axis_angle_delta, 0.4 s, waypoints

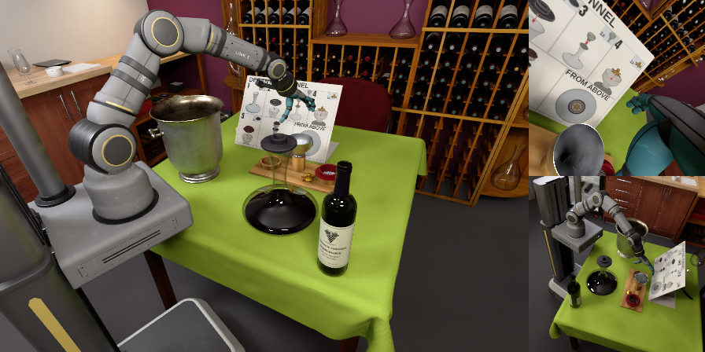R 640 -12 221, 0 -3 -100, 100 -2 0, 81, tips 13 -30 90, 18 108 91, 3 109 92. Base. Camera -48 -647 611, 54 64 -55, 75 -66 -4

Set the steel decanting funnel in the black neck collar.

position: 0.0 -0.2 -9.0; rotation: 1.00 0.02 0.02 2.1; thumb: 0.0 0.0 0.0; index: 0.0 0.0 0.0; middle: 0.0 0.0 0.1
base: 0.0 0.0 0.0
